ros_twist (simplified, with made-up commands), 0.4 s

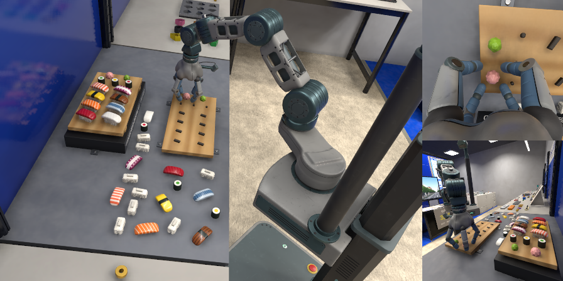R 668 -23 846, 0 1 -100, 2 100 1, 57, tips 0 -40 157, 36 0 158, 0 36 158, -35 0 158. Base. Camera -125 830 1660, 44 -60 -67, -72 -68 13

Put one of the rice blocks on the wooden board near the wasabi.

twist: {linear: {x: -0.017, y: 0.012, z: 0.052}, angular: {x: 0.00, y: 0.00, z: 0.04}}
gripper: {position: 0.042}
thumb: {thumb_x: 0.000, thumb_y: 0.024, thumb_z: -0.004}
index: {index_x: -0.029, index_y: 0.000, index_z: -0.010}
middle: {middle_x: 0.000, middle_y: -0.029, middle_z: -0.010}
ring: {ring_x: 0.030, ring_y: 0.000, ring_z: -0.010}
cmd_vel: {linear: {x: 0.000, y: 0.000}, angular: {z: 0.000}}
